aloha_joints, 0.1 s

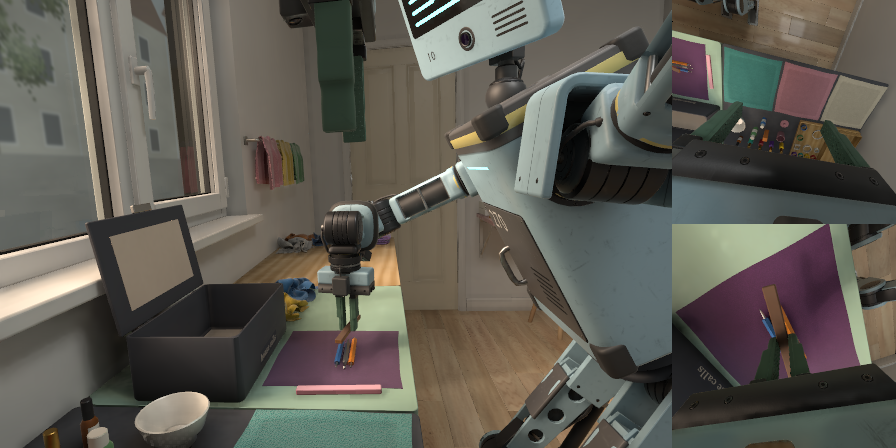R joints 91 17 -80 103 66 -98 5, 426 -22 60, 0 -1 -100, -98 21 0, 14. L joints 34 120 12 102 124 -102 17, 361 474 424, 0 0 -100, 0 100 0, 110. Torso joints 408. Base. Camera 332 792 389, 13 -98 -14, -99 -13 -5
[0.596, 2.093, 0.216, 1.783, 2.166, -1.775, 0.298, 1.00, 1.581, 0.296, -1.398, 1.804, 1.152, -1.703, 0.083, 0.13, 0.408, 0.000, 0.000, 0.000]

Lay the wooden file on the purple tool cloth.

[0.596, 2.092, 0.216, 1.783, 2.166, -1.775, 0.298, 1.00, 1.583, 0.261, -1.425, 1.769, 1.144, -1.676, -0.039, 0.00, 0.408, 0.000, 0.000, 0.000]
